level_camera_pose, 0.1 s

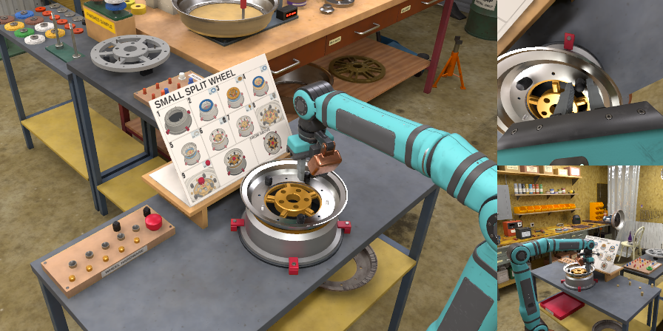R 169 880 1131, 0 100 0, 93 0 38, 25. Base. Camera 986, 1 60 80, 100 -2 0
R542720533500600500593500538025 B500500500

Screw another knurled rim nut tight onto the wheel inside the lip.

R542720533500600500593500538011
